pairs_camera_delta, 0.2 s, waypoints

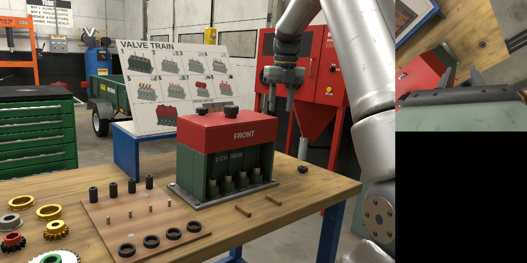R 251 -74 890, -4 97 26, 100 1 10, 43. Base. Camera 366, 4 -97 -26

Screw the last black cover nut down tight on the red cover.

position x=+27 y=+40 z=+20 rotation rx=+0.6 ry=-15.4 rz=-4.1 | base forward=+0 left=+0 turn_left=+0.0
